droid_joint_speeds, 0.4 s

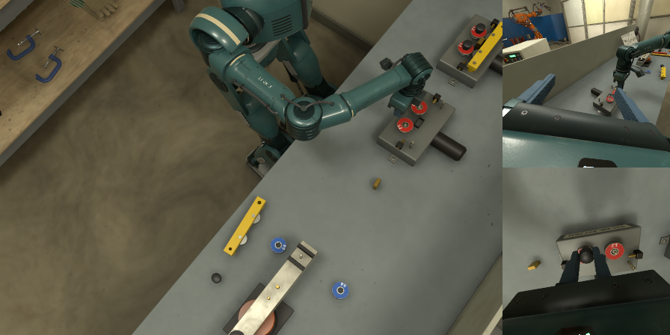R joints 92 11 -92 78 -88 89 -115, 489 3 123, -1 0 -100, -5 100 0, 25. L joints 30 37 34 119 -87 91 -37, 428 323 375, 69 -71 -16, -71 -61 -34, 110. Torso joints 405. Base. Camera 699 -694 1438, -31 22 -93, 77 63 -11

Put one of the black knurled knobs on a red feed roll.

[-0.04, -0.06, 0.00, -0.30, -0.03, -0.01, -0.91, 1.00, 0.00, 0.00, 0.00, 0.00, 0.00, 0.00, 0.00, 0.00, 0.000, 0.000, 0.000, 0.000]
